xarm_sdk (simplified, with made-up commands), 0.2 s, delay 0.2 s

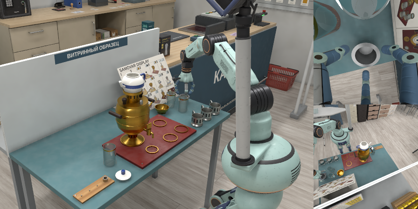R 538 -325 50, 0 0 -100, 66 -75 0, 75, tips 0 -46 146, 39 23 146, -39 23 147. Base. Camera -483 1224 879, 56 -70 -44, -77 -64 3
arm.set_servo_cartesian([537.7, -324.6, 50.2, -180.0, -0.2, 41.6])
arm.set_gripper_position(448)
arm.move_thumb(0.0, -46.4, 146.5)
arm.move_index(39.0, 22.7, 146.4)
arm.move_middle(-38.9, 22.6, 146.6)
base.move(0.0, 0.0, 0.0)

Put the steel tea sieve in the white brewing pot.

arm.set_servo_cartesian([537.7, -324.6, 27.2, -180.0, -0.2, 41.6])
arm.set_gripper_position(463)
arm.move_thumb(0.0, -46.8, 146.4)
arm.move_index(40.6, 23.5, 146.4)
arm.move_middle(-40.5, 23.4, 146.6)
